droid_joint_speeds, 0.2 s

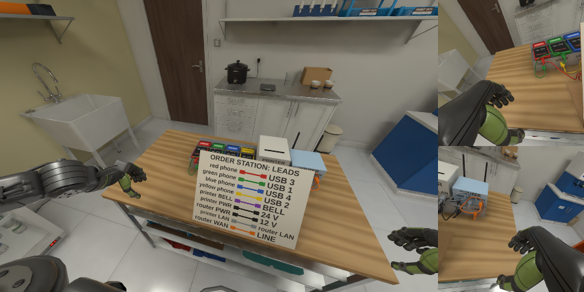R joints 32 117 -53 142 49 -36 92, 332 -369 200, 12 25 -96, 91 -42 0, 56, tips 15 11 124, 21 82 126, 4 82 125, -13 83 121, -28 85 109. L joints 65 112 -77 143 55 -49 78, 324 373 197, 10 -22 -97, -90 -43 0, 56, tips 15 -11 124, 21 -82 126, 4 -82 125, -12 -83 122, -28 -85 109. Torso joints 468. Base. Head 16 39. Camera 102 23 629, 75 21 -63, 27 -96 0

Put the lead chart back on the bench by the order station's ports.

done
